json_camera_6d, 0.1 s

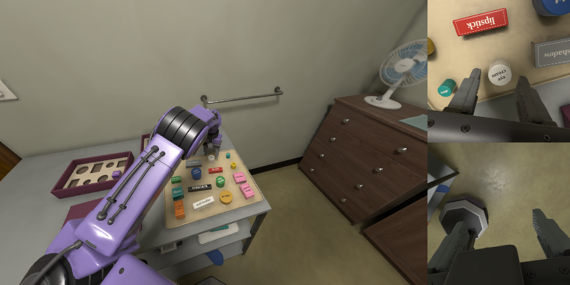R 605 142 286, 0 76 65, 92 26 -31, 94. L -11 59 759, 0 76 64, -97 -15 18, 50. Base. Camera 597, 0 -76 -64
{"right": {"position": [0.605, 0.142, 0.286], "rotation": [0.400, -0.591, 0.700, 0.917, 0.258, -0.306], "gripper": 0.094}, "left": {"position": [-0.011, 0.059, 0.759], "rotation": [-0.235, 0.626, -0.743, -0.972, -0.152, 0.179], "gripper": 0.050}, "base": [0.000, 0.000, 0.000]}

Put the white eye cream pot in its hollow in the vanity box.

{"right": {"position": [0.605, 0.142, 0.286], "rotation": [0.400, -0.591, 0.700, 0.917, 0.258, -0.306], "gripper": 0.094}, "left": {"position": [-0.011, 0.062, 0.761], "rotation": [-0.234, 0.626, -0.744, -0.972, -0.152, 0.178], "gripper": 0.050}, "base": [0.000, 0.000, 0.000]}
